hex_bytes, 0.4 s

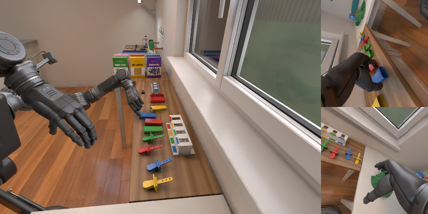R -221 277 344, 0 100 0, 98 0 -21, 96, tips 15 -12 123, 21 106 124, 4 106 125, -13 107 122, -28 104 102. L -110 492 829, 50 87 5, -9 0 100, 41, tips 15 -8 124, 15 -85 125, 6 -43 75, -9 -40 66, -21 -39 60. Camera 539, 1 49 87, 100 -2 0

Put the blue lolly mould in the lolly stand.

80080080080080080000080080080080080080080080080080080080080080080085180891B800800800AA28017A58008008628007F77FD7EB7F38007F37FD7F27F4
